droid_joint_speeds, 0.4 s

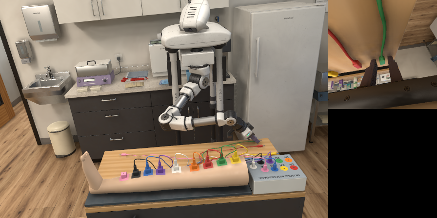R joints 48 66 -96 126 -97 60 156, 570 271 877, -10 67 -73, -99 -15 0, 25. Torso joints 665. Base. Camera 1872 -174 1712, -91 -4 -42, 0 100 -9

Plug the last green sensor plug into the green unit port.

[0.00, 0.00, 0.00, 0.00, 0.00, 0.00, 0.00, 1.00, 0.000, 0.000, 0.000, 0.000]
